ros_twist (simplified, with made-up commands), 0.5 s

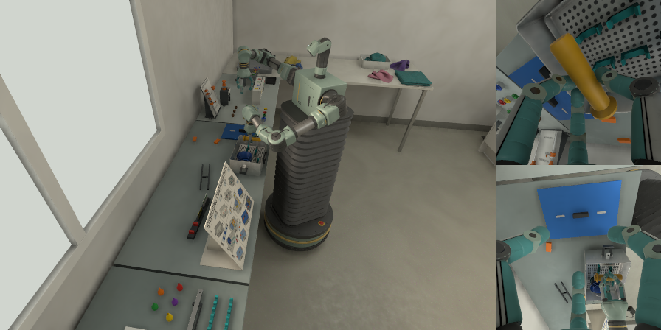R 321 -421 327, 0 1 -100, -41 91 1, 77, tips 0 -47 146, 41 24 146, -40 23 147. L 378 -123 130, -20 -28 -94, 52 78 -34, 19, tips 0 31 148, 8 -7 147, -9 -7 147. Base. Camera 1007 1300 1143, -30 -72 -63, -93 38 2

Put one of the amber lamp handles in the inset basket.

right_twist: {linear: {x: 0.000, y: 0.000, z: 0.000}, angular: {x: 0.00, y: 0.00, z: 0.00}}
right_gripper: {position: 0.078}
right_thumb: {thumb_x: 0.000, thumb_y: 0.000, thumb_z: 0.000}
right_index: {index_x: 0.000, index_y: 0.000, index_z: 0.000}
right_middle: {middle_x: 0.000, middle_y: 0.000, middle_z: 0.000}
left_twist: {linear: {x: -0.001, y: 0.001, z: -0.101}, angular: {x: 0.00, y: 0.00, z: -0.01}}
left_gripper: {position: 0.004}
left_thumb: {thumb_x: 0.000, thumb_y: 0.000, thumb_z: 0.000}
left_index: {index_x: 0.000, index_y: 0.000, index_z: 0.000}
left_middle: {middle_x: 0.000, middle_y: 0.000, middle_z: 0.000}
cmd_vel: {linear: {x: 0.000, y: 0.000}, angular: {z: 0.000}}
